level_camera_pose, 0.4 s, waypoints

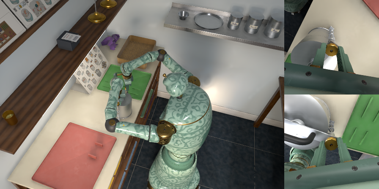R -67 1355 1250, 0 100 -1, -23 1 97, 26. L -128 1353 1092, -1 100 -1, -100 -1 -10, 26. Base. Camera 1556, 3 75 66, 100 -4 0
R483839563500600499477501597026 L468838523499600499400499490026 B500500500

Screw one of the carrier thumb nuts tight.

R483839563500600499559501581000 L468839523499600499427500568000
